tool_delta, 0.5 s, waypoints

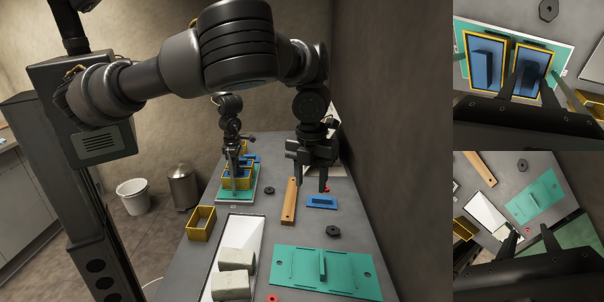R 161 383 540, 0 100 0, 79 0 -62, 47. L -33 572 979, 0 100 0, -22 0 -98, 46. Base. Camera 1486, -6 44 90, 99 13 0

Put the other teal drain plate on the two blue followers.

R514520626500500472500 L470438441500500500500 B500500500
